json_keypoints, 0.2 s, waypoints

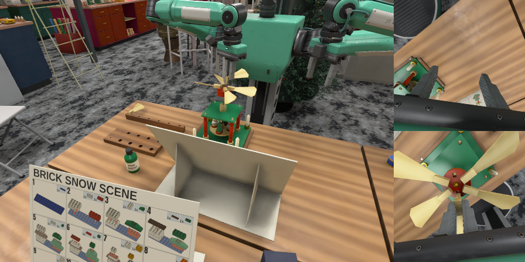R 480 10 290, 0 0 -100, -38 -92 0, 11. L 412 311 312, 0 0 -100, 61 80 0, 70. Base. Camera 1243 337 606, -69 -44 -57, -52 85 -3
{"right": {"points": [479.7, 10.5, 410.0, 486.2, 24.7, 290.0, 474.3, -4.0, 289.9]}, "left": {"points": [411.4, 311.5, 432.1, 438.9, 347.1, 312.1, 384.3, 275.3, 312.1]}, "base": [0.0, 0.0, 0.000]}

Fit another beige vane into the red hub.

{"right": {"points": [477.8, 9.0, 402.6, 482.5, 20.6, 282.9, 475.0, 2.0, 282.5]}, "left": {"points": [411.5, 311.6, 432.0, 439.0, 347.2, 312.0, 384.4, 275.4, 312.0]}, "base": [0.0, 0.1, 0.000]}
